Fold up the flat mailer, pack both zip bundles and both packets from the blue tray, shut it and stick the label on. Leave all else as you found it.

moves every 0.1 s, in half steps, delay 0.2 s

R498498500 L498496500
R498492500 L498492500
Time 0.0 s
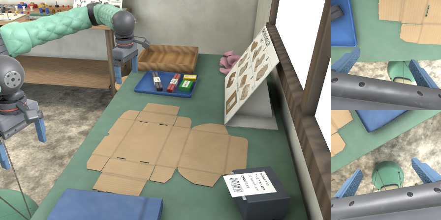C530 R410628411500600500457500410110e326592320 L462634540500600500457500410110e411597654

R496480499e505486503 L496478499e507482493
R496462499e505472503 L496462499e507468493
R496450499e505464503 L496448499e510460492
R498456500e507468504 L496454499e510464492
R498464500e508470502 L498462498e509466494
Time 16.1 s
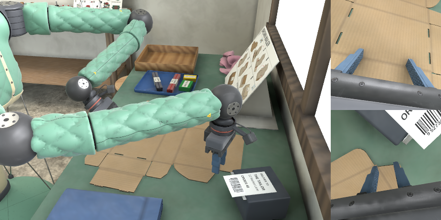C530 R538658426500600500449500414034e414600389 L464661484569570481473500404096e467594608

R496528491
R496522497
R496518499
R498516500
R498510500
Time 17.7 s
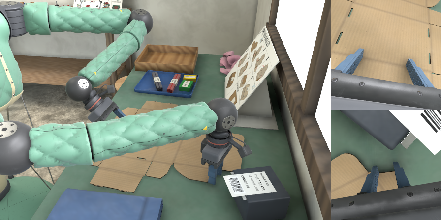C530 R536662426502600502448503415034e411604386 L463661484568570481473500404096e467594608

R493498505522506490500
R496494501517514495500
R496492499514518501500
R498490502519512508500
R496494501528504512500
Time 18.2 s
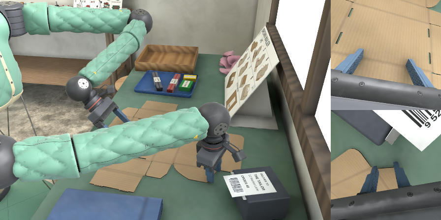C530 R535661427511598518443520420034e406608381 L463661484568570481473500404096e467594608

R498494502534500513500
R496494501535496511500
R495486503529484506500
R491480504523470498500e534504546
R488472508515456487500e531492537
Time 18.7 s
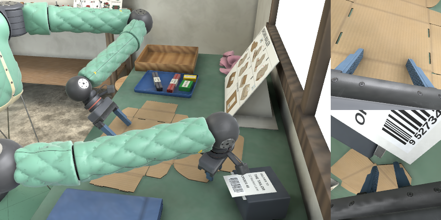C530 R535659427502591541439534428034e407613384 L463661484568570481473500404096e467594608

R487468505507446477500e526492532
R482466507505440476500e525494536
R480464508505438476500e526488534
R476460509504438478500e526484532
R472458507504438478500
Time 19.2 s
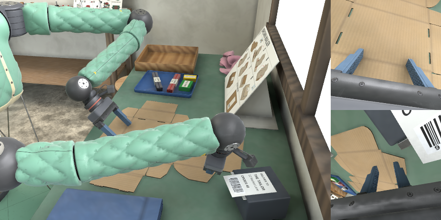C530 R532651429494587549480547414034e408611384 L463661484568570481473500404096e467594608

R468458508504436480500
R464462507502436480500
R462464507502438478500
R458464506504438478500
R452464505506438479500e505492505
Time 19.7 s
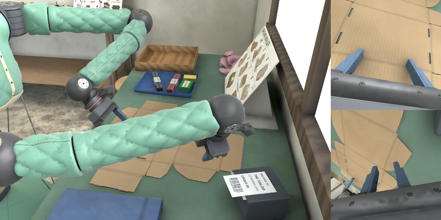C530 R525641432484588545537548420034e407607382 L463661484568570481473500404096e467594608

R447464508507440477500e500494498
R444466507507440475500e493502493
R445476511509442477486e495504495
R460508514507454483500e501518506
R478538518506470489466e511528518 L498520500
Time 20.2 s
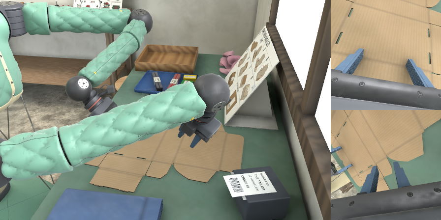C530 R512632434480590539581538456034e401606375 L463661484568570481473500404096e467594608

R491548513505484495500
R499536506
R500520502
hold
hold
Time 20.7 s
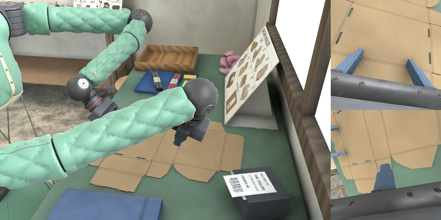C530 R509640437478590539591533474000e400611375 L463661484568570481473500404096e467594608

hold
R498474498
R500454498498504500510
R511450494494522501507
R524468491487544504510
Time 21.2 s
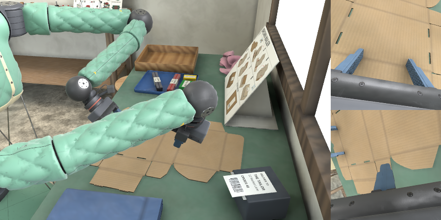C530 R509637437479590539591533474000e400609375 L463661484568570481473500404096e467594608

R536486485484560507500
R538504485482564507510e525486526
R538512483482566507500e525486526
R536510481482566507504e527486528
R536510481482568507500
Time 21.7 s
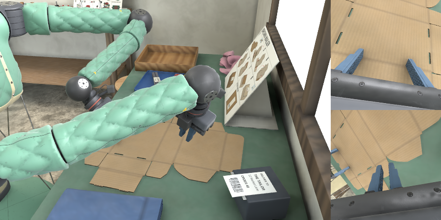C530 R516633435490594534569531435014e402604375 L463661484568570481473500404096e467594608

R536510483482568507505
R536510483480566506500
R536510483480566506504
R536510483482566507500
R535512480482568507505e546484554
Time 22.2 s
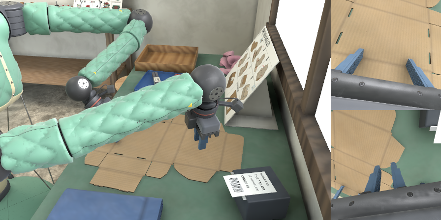C530 R526636430500598521518520404027e406601379 L463661484568570481473500404096e467594608

R532510482482566507500
R533512480482564507500
R525536487485552505500
R518564489489540504500
R507586493494522501500
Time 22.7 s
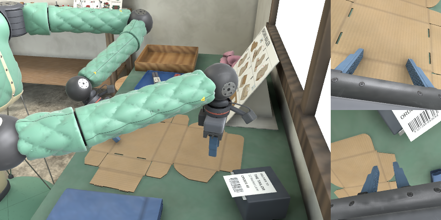C530 R535639426501600505461505408032e412597387 L463661484568570481473500404096e467594608

R501590496498508500503e522544541
R496580497e519536536
R498558500e521530539
R498536500
R498524502
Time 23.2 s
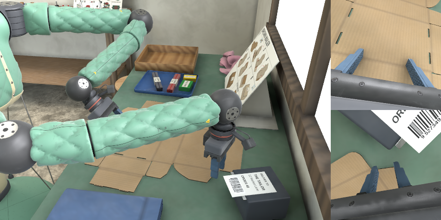C530 R537659425500600500448500415035e413606389 L463661484568570481473500404096e467594608

R496518499
R496516499
R496510499
hold
hold
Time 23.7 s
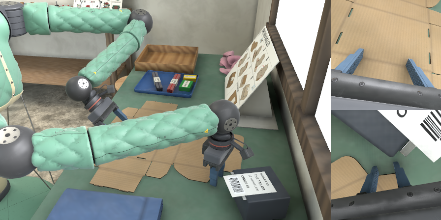C530 R537664425500600500448500414035e413608390 L463661484569570481473500404096e467594608

R493508503
R490506508
R487504512
R487502512
R490502508
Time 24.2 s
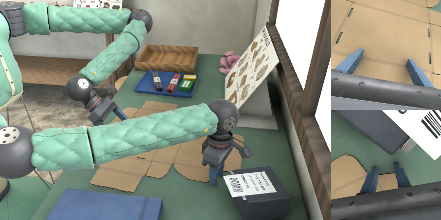C530 R536664426501600500448500414035e412608389 L463661484568570481473500404096e467594608

hold
R493492507504498501500
R493484507506498499500
R493482507513498495500
R491490504520498490500
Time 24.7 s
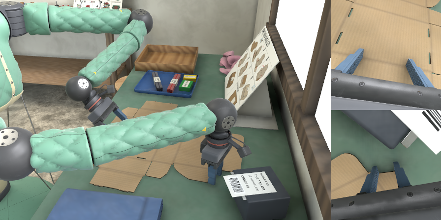C530 R536663426502600501448502415035e412608388 L463661484568570481473500404096e467594608

R491498504525502489500
R491498504522506490500
R493494507517512497500
R491490506514516503500
R493492507523510509500e519510528
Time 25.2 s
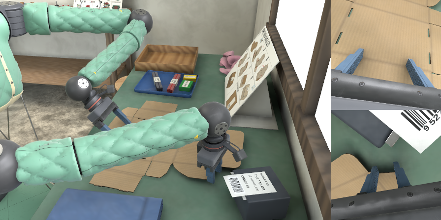C530 R536661426511598516444519419034e406613382 L463661484568571481473500404096e467594608

R495496507530504512500
R495494507536500515500
R495492507536496515500
R492486509531484508500
R490480510525470499500
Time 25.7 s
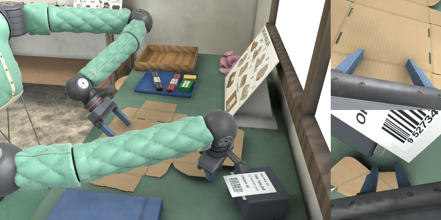C530 R535659427503592538439532428035e407615384 L463661484568571481473500404096e467594608

R485474511515456487500
R483470513510446480500
R479466514507440477500
R475464513507438477500
R471462513506436479500e527482530
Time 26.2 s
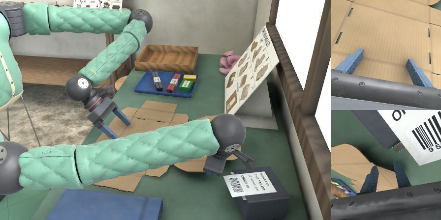C530 R533652429496587548475546415035e408615386 L463661484568571481473500404096e467594608

R467460512504436480500e529478528
R465458511504436480500e525478526
R464460509504438480500
R460462508506436481500
R456462507506436481500
